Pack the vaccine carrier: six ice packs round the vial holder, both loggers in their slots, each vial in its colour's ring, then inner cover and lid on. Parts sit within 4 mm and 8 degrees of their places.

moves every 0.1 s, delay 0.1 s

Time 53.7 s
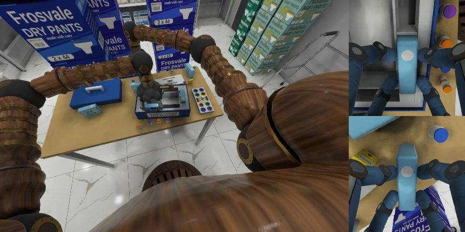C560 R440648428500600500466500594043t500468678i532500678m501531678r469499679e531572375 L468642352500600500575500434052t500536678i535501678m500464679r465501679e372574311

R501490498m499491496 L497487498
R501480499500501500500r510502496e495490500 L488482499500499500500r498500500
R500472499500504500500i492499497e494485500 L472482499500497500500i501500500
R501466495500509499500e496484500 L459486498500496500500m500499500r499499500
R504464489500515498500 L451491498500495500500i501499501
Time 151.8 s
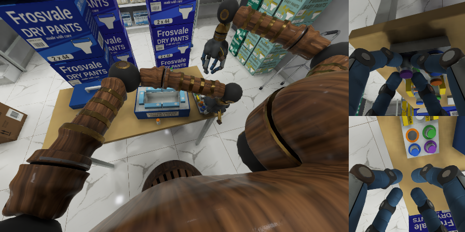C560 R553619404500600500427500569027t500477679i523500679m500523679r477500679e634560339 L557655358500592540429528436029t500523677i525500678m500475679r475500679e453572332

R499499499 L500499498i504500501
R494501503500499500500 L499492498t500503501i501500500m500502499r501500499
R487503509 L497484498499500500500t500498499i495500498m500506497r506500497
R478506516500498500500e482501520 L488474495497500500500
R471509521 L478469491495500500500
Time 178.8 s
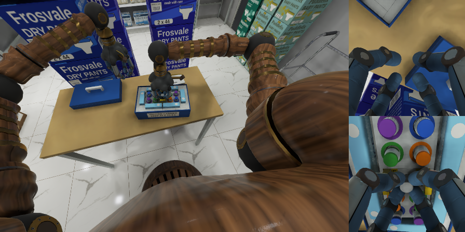C560 R481638369497600507433503426015t500483679i517500678m501518679r482500679e586567371 L422619395500600500500500400032t500526679i526500678m500474679r474500679e366563307

R499504500
R499504500499500499500
R499503500498500499500
R499503500498500499500
R499504500
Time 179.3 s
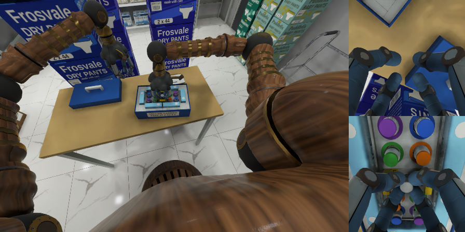C560 R480640369499600504433502426015t500483679i517500678m501518679r482500679e585568372 L422619395500600500500500400032t500526679i526500678m500474679r474500679e366563307

R499504499499500499500
R500504499
R500504499
R500504499
R500503499t501514492i486501493m499477486
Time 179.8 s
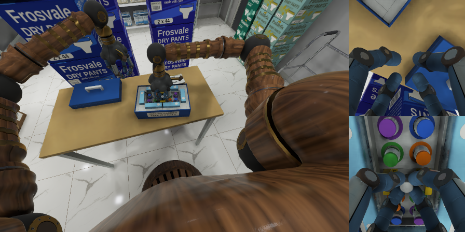C560 R480643369500600502433501426015t500483679i517500678m501518679r482500679e584570372 L422619395500600500500500400032t500526679i526500678m500474679r474500679e366563307

R500503499t501514492
R500504498t501514492
R500504498t501514492i486501492
R500503499t501514492
R499501499t501514492
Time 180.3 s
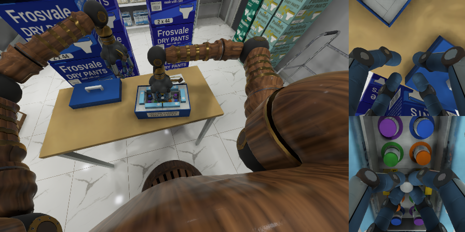C560 R480646369500600502433501426015t500483679i517500679m501517679r482500679e584572372 L422619395500600500500500400032t500526679i526500678m500474679r474500679e366563307

Rt501514491
Rt501514491
Rt501514492
R500500499t501510495i491501495m500485491r513500493
Rt500502499i498500499m500496498r503500498
Rt500499500i501500500m500501500r499500500
Rt500499500i501500500m500501500r499500500
Rt500498500i502500500m500502500r498500500
Rt500498500i502500500m500502500r498500500
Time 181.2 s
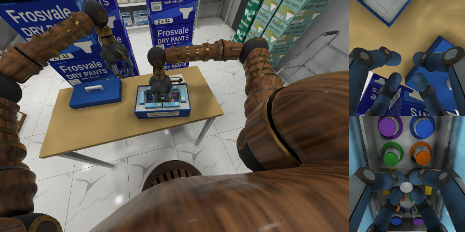C560 R480647369500600502433501426019t500481679i519500679m501519679r480500679e584573372 L422619395500600500500500400032t500526679i526500678m500474679r474500679e366563307

Rt500496500i505500500m500505500r496500500
hold
Rm499503500r498500500
hold
R500496499
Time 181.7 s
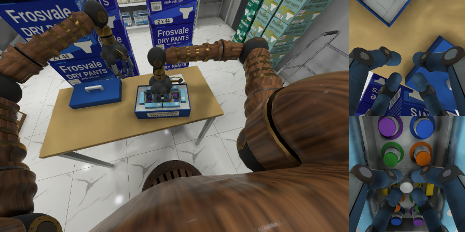C560 R480647369500600502433501426028t500477679i523500679m500524679r476500679e584573372 L422619395500600500500500400032t500526679i526500678m500474679r474500679e366563307

R500488499
R500479499
R500469499
R500466504500499500500
R503475515500497500500e503484500
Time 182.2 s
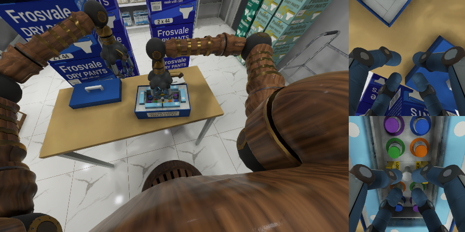C560 R480635370500600502434502425028t500477679i524500679m500524679r476500679e584567372 L422619395500600500500500400032t500526679i526500678m500474679r474500679e366563307

R505486528500496500500
R507496540499496500500
R508503547499495500500
R509507548500495500500e500503500
R509510547501495500500
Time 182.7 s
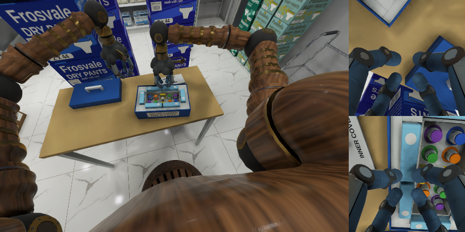C560 R483632390500600500440500420028t500477679i524500679m500524679r476500679e586565371 L422619395500600500500500400032t500526679i526500678m500474679r474500679e366563307

R509511547501494500500
R508512547501494500500
R508514547501495500500e489507503
R508516544501495499500e485506504
R506518536501495500500e485508504
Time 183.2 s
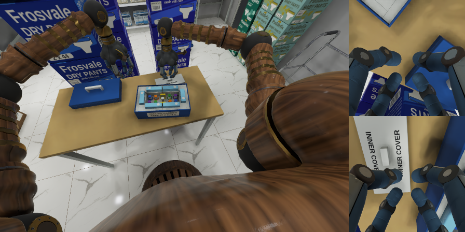C560 R489641419500600499450499414028t500477679i524500679m500524679r476500679e582568372 L422619395500600500500500400032t500526679i526500678m500474679r474500679e366563307

R504519526502496500500
R503517512
R500513502
R499506499501500500500
hold
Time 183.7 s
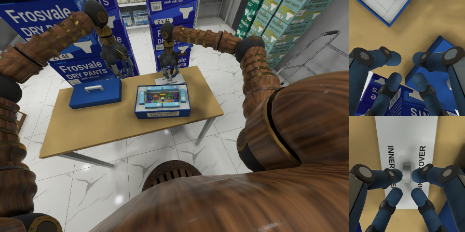C560 R490649426500600500453500412028t500477679i524500679m500524679r476500679e580572373 L422619394500600500500500400032t500526679i526500678m500474679r474500679e366563307

hold
hold
R500506499t500496500i503500500m500503500r497500500
R500513499t500495500i505500500m500504500r495500500
R500516499
R500516499
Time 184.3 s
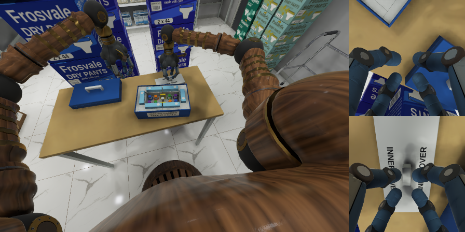C560 R490652426500600500453500412033t500473679i526500679m500526679r474500679e580574373 L422619395500600500500500400032t500526679i526500678m500474679r474500679e366563307

R499514498e496506500
R499510498
R500504499
hold
hold
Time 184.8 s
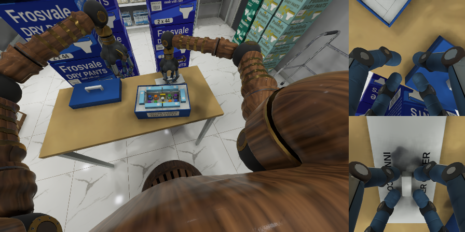C560 R490659426500600500453500412037t500472679i529500679m500528679r471500679e579577372 L422619394500600500500500400032t500526679i526500678m500474679r474500679e366562307

Rt500503500i498500500m500496500r503500500 Lt500503500i503500500m500497500r497500500
Rt500506500i495500500m500494500r505500500 Lt500505500i505500500m500495500r495500500
Rr506500500 Lt500504500
Rt500506500i495500500m500494500r506500500
Rt500501499i495500500m500499499r506500499
Rt500502499i499500500m500497499r502500499
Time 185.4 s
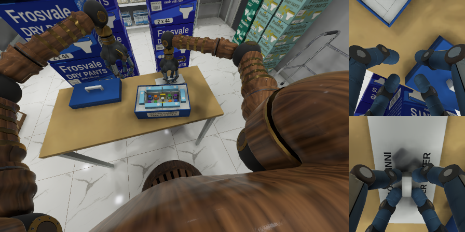C560 R490659426500600500453500412027t500477680i524500679m500523680r477500680e579577372 L422619395500600500500500400041t500531679i530500678m500470679r469500679e366562307

Rt500505497i495500497m500492496r506500496
Rt500508497i491500495m500488495r510501495
R500498499 L499499498
R500490498r509501496 L493501498500497500500
R500480498t500506497 L486502498500494500500
R499467498501501500500m499490495 L476504498500490500500
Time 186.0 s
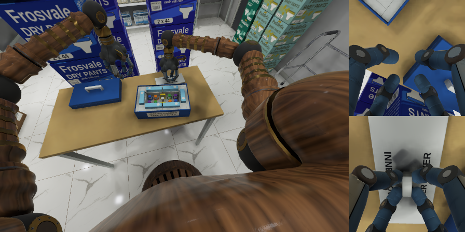C560 R490655426500600500453500412024t500479679i523500679m500522679r479499679e580575372 L419619394500600500505500400042t500531679i531500679m500469679r469500679e364563306

R498457495501503500500i492499496e500479502 L468506497501486500500
R497455487501504500500e502478501 L462508497501483500500
R496457477501504501500e505480500 L460508497500482500500
R495466467501504501500e506486499 L459508497500482500500e488505487
R493474459500504501500e506491498 L460509497500482500500e489503488
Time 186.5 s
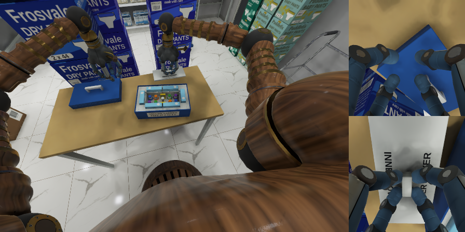C560 R489633419499600503447502415024t500479679i523500678m500521679r479499679e583564372 L401623394501600500532500405042t500531679i531500679m500469679r469500679e358565300

R491482455500505501500e505492499 L460508497500481500500
R492490452500505500500e504497499 L460510497500481500500
R491494451500504501500e502500500 L460509498501482501500
R491497450500504501500e500502501 L460509497501482501500
R492499450500505501500e497503501 L462510497500483500500
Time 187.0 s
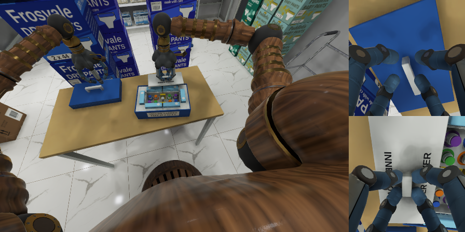C560 R484627394498600505440503420024t500479679i523500678m500521679r479499679e588561371 L378629393500600500564500423042t500531679i531500679m500469679r469500679e352568292

R492500452500505501500e495503502 L464510498500484500500
R492502457500504501500e492503503 L470509498500486501500
R494504464500503500500 L477508498500488501500
R496506476499502500500 L485508498501492501500
R498507487 L493507499501496501500
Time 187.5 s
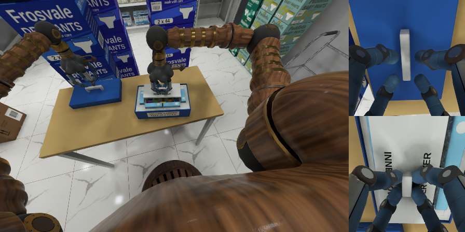C560 R480628372497600508434504425024t500479679i523500678m500521679r479499679e587561372 L361635392501600500583500444042t500531679i531500679m500469679r469500679e349571289

R500504494 L498504499
L501500499500500500500
R501499499i492498496m498490495r508502496 L501498499
hold
hold
hold
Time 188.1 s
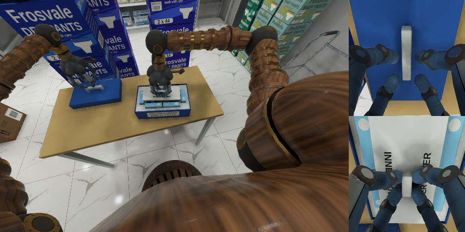C560 R480630369497600506434503425024t500479679i523500678m500521679r479499679e586563372 L360636392500600500584500445042t500531679i531500679m500469679r469500679e349572288

L501499499
R501500500 L502498499
hold
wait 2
R500499499501500500500 L501501499
R500500499 L501503499
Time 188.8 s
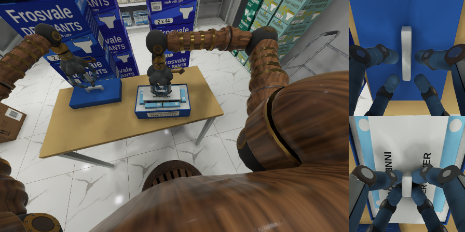C560 R480630370497600506434503425024t500479679i523500678m500521679r479499679e586563372 L360636392500600500584500445042t500531679i531500679m500469679r469500679e349572288

R501502499 L501504499
R501502499500499500500 L502504500
R501502499 L502505500
R501502499501499500500 L501505499
R501502499 L501504499
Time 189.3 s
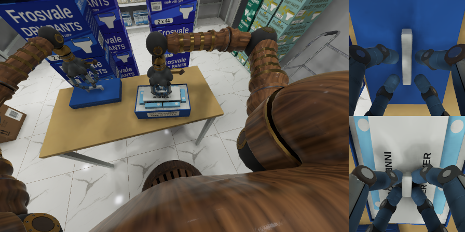C560 R480631370497600507435503424024t500479679i523500678m500521679r479499679e586564372 L361639393500600500584500445042t500531679i531500679m500469679r469500679e349574288

R500501499 L501504499
R500501499 L501505499
R501501499 L500505499
R501501499 L500504499
R500501498 L501504499
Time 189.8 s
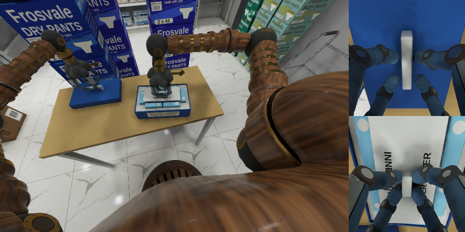C560 R480633370497600508435504424024t500479679i523500678m500521679r479499679e586564372 L361643393500600500584500445042t500531679i531500679m500469679r469500679e349576288

R501501498 L501504499
R502501498 L500504499
R503500497 L500504499
R503500497i492497496r508503496 L501505499
R502501497 L501504499
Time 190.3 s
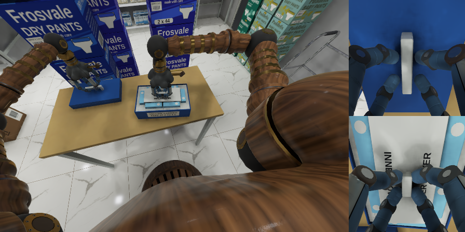C560 R481633369497600508435504424024t500479679i523500678m500521679r479499679e587565371 L361645393500600500584500445042t500531679i531500679m500469679r469500679e349577288

R501503499499500500500
R500504500
R500504500498500499500
R499504500498500499500
R499505500498500499500
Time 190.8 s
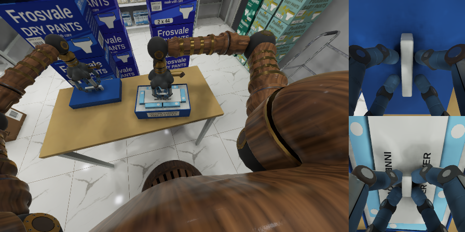C560 R481636369498600505435503424024t500478679i522500678m500521679r479499679e587567371 L361646393500600500584500445042t500531679i531500679m500469679r469500679e349578288

R500505500498500499500
R500504500498500499500
R500504500498500499500
R500505501499500499500e495501501
R500503500e497500501
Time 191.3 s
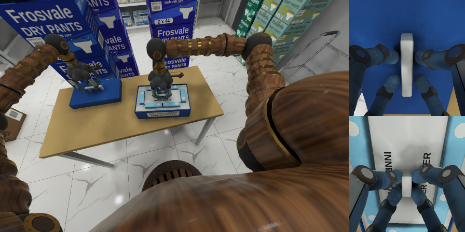C560 R480639369500600501435501424024t500478679i522500678m500521679r478499679e585569372 L361646393500600500584500445042t500531679i531500679m500469679r469500679e350578288

Re497499501
R500500499
hold
Rm497491496r507503497 Lm500501500
Rt500503498i496499498m499496498r503501498 Lt500495500i496500500m500505500r505500500
Rt500499500i501500500m501500500r500500499
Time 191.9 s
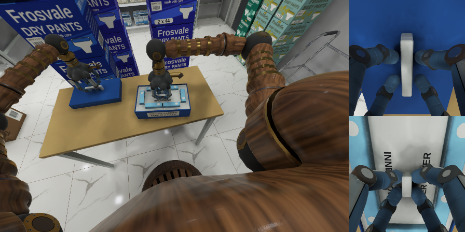C560 R480639370500600501435501424024t500479679i522500678m500521679r478499679e584568372 L361646393500600500584500445041t500531679i531500679m500470679r469500679e350578288

Rm500501500r499500500 Lt500495500i496500500m500505500r505500500
Rt500498500i502500500m500502500r498500500 Lt500495500i495500500m500505500r505500500
Rt500498500i502500500m499503500r498501500 Lt500495500m500505500r505500500
Rt500497500i503499500m499504500r496501500 Lt500501500i495500500m500501500r505500500
Rt500497500i503499500 Lt500496498i496500498m500506497r505500498
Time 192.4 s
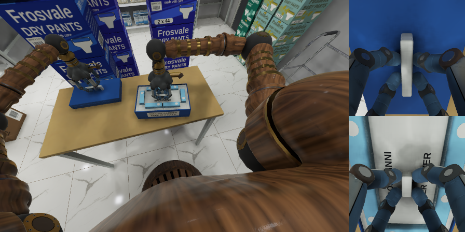C560 R480639370500600501435501424029t500476679i525500678m501523679r476499678e584568372 L361646393500600500584500445029t500524680i525500679m500476680r476500680e350578288

Ri501500500m500504500r498500500 Lt500490495i488500494m500514493r512500493
Ri499500500 Lt500484492i481500489m500521488r520499488
Lt500484492i479500488m499522488r521499488
R501496499 L501492499r519499489e502494504
R501490499 L501483499t500486492i481501489e501489503
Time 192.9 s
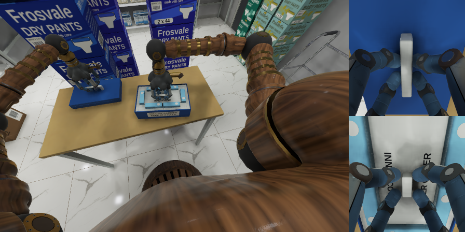C560 R480639369500600501435501424035t500473679i526500678m500527679r474499679e584568372 L361646393500600500584500445024t500522678i523499678m501478678r479501678e350578288

R507486501m500499500 L503469499i481502489e501484504
R515486503 L507455497m499521488r519498489e501479505
R525488507499500500500 L518452495500501500500e502481505
R531488510i501500500 L530458493500502500500e503483506
R534488511r500501500 L540469492500502500500e504489506
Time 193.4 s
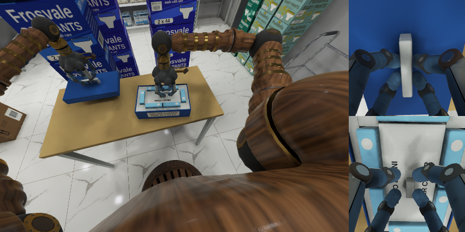C560 R490632373500600501435500424034t500473679i526500678m500527679r474499679e594564369 L368626391500600501583500444024t500521678i522499678m501478678r479501678e348567288

R535489511 L545476491500502500500e505494506
R535490511 L549483490t500487493i481504489e507496509
R534490511 L550487490500501499500e508499510
R534489511 L549490490500502499500e509501511
R534489511 L549492489500502499500e511499514
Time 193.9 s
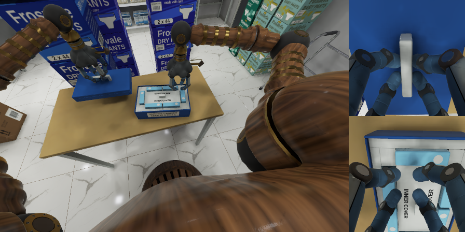C560 R509627380500600500435500424034t500473679i527500678m500527679r474500679e612561359 L394619386500600502581501441024t500521678i522499678m501478678r479501678e350566291

R535490511 L550493489500502499500e512499515
R535490511 L550492489m498521488r519497489e512499514
R534490511 L550492489500501499500e515500517
R534490511 L549492489500502500500e516500517
R534491510 L549493488500502500500e518498519
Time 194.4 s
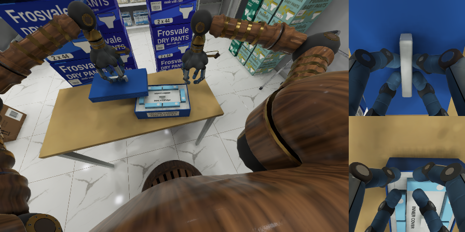C560 R526622386500600500435500424034t500473679i527500678m500527679r474500679e623559351 L420615381501600502580501439024t500521678i522499678m501478678r478501678e355564297

R534490511 L549492489501502499500e519497518
R532491510 L549493489e520498519
R529492509 L549493489500502499500e524498521
R524496507 L549495488500502499500e524501520
R520496506 L549493489501502499500i481505489r519496489e527497521
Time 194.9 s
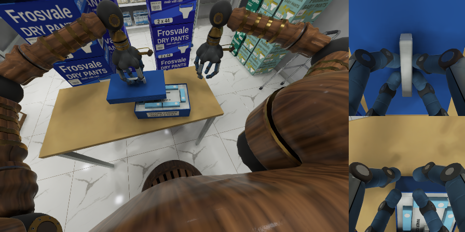C560 R544618392500600500435500424034t500473679i527500678m500527679r474500679e633558340 L448613375501600503577501437024t500521678i522499678m501478678r479501678e366564308

R513501503 L548497489e529499521
R506503501 L548497489500501499500e529498520
R502503500 L544499489500502499500e529501518
R500501499 L538503490e525502515
L526506493501501499500
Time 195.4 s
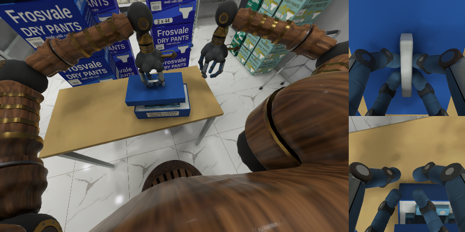C560 R549618394500600500435500424034t500473679i527500678m500527679r474500679e636558337 L474613370502600503575501434024t500522678i522500678m501478678r479500678e381562318

L513508496
L503506497
L499502498m496521488
hold
hold
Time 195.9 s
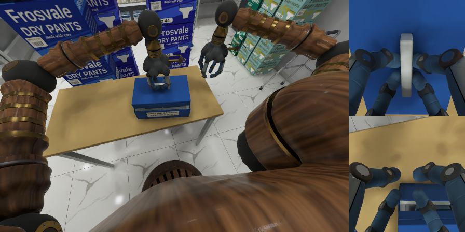C560 R549618394500600500435500424034t500473679i527500678m500527679r474500679e636558337 L479617369502600504575501434024t500522678i522500678m501478678r479500678e386564321

hold
hold
hold
R498498498 L498497498
hold
hold
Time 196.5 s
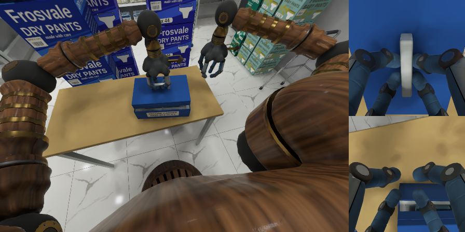C560 R549618394500600500435500424034t500473679i527500678m500527679r474500679e636558337 L479617369502600504575501434024t500522678i522500678m501478678r479501678e385564321

Lt501486492i481506489r518496490
R500499498
L500498498
L500502498
L500506498501501500500
L500507499
L500506499
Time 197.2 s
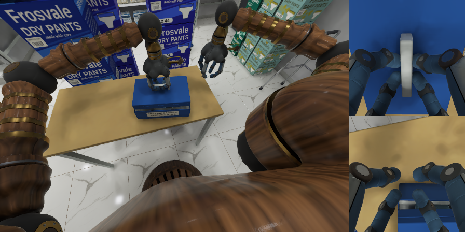C560 R549618394500600500435500424034t500473679i527500678m500527679r474500679e636558337 L479619369502600504575501433024t500522678i522500678m501478678r478501678e385565321

L501505499
L500504498
L497501496
L496499495500500500500
L498500497499500501500
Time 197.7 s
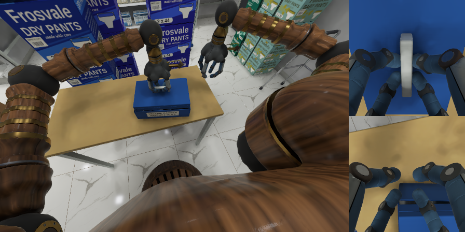C560 R549618394500600500435500424034t500473679i527500678m500527679r474500679e636558337 L479623368502600505575501433024t500522678i522500678m501478678r478501678e384568320

L500502500498500502500
L501502501497500502500
L502501502
hold
L500498499
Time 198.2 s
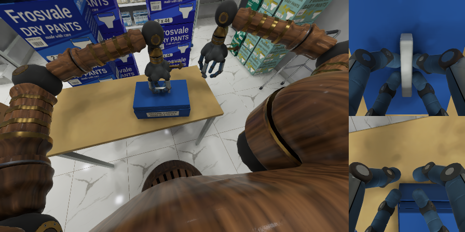C560 R549618394500600500435500424034t500473679i527500678m500527679r474500679e636558337 L479625369500600501575500433024t500522678i522500678m501478678r478501678e387568321

L499497498500500500500
Lt501486492i480507489m495521488r518495490
L499500499t501490495i486504493m496515492r513496493
Lt500497499i496502498m499505498r504499498e502498501
L499500498499500500500t500501500i501500500m500499500r499500500
L499502498t500501500i501500500m500499500r499500500
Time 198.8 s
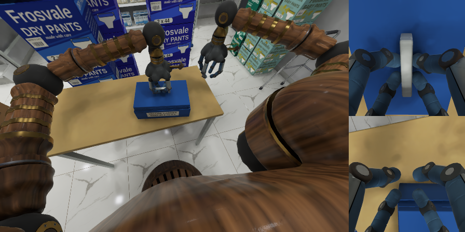C560 R549619394500600500435500424034t500473679i527500678m500527679r474500679e636558337 L480625369500600501575500434026t500523679i524499678m501477679r478501678e387568322

L500505498t500502500i501500500m499498500r498499500
L500506499i502501500m499498500r497499500
L499506499t500507500i507501500m499493500r493499500
L499506498t500512500i512501500m499488500r488499501
L500505498t500510500i509501500m499491500r490499501
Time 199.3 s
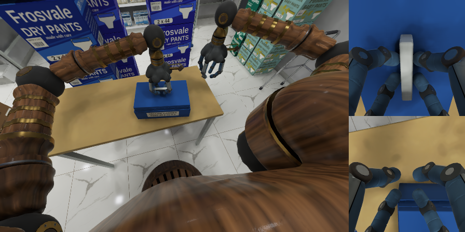C560 R549619394500600500435500424034t500473679i527500678m500527679r474500679e636558337 L479628369500600500575500434036t500528679i528500678m501472678r473500678e387570322

L500505498t500504500i504500501r495500501
L500505499
L499504499
L499506499
L499509499
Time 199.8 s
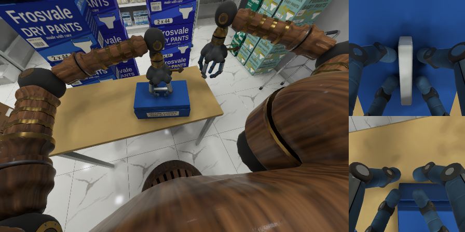C560 R549619394500600501435500424034t500473679i527500678m500527679r474500679e636558337 L480630370500600500575500433050t500535679i535500679m500465678r466500679e387571322

L499511499
L499514499m500500501r499500501
L499516499
L499500500
Li500500501
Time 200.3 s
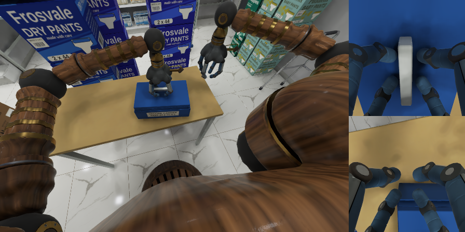C560 R549619394500600501435500424034t500473679i527500678m500527679r474500679e636559338 L480630370500600500575500433050t500535678i535500679m500465678r466500678e387572322

L500501499
hold
hold
Lr500501500
L499498498t500504500i505501500m500495500r496501500
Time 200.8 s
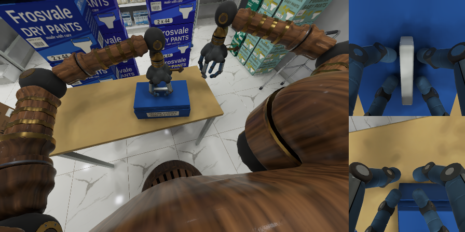C560 R549618394500600500435500424034t500473679i527500678m500527679r474500679e636558337 L480630370500600500575500434050t500535679i535500679m500465679r465499679e388572322

L499490498t500510500i512501500m500488500r488501500
L499478498r490500500
L499466498i506500500m500494500r494500500e503479503
L496461495e499470501
L488464489e490466495
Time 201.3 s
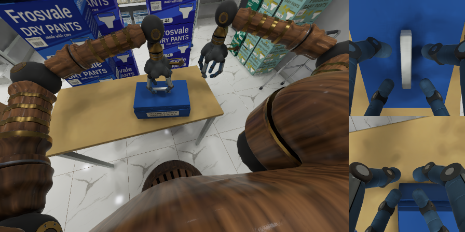C560 R549618394500600500435500424034t500473679i527500678m500527679r474500679e636558337 L479618369500600500575500434070t500544679i545500679m500455679r455500679e388566322

L479472482e481472489
L470482476500500500500e472486483
L464490471e466497478
L462495470e463495474
L464498471e467484473
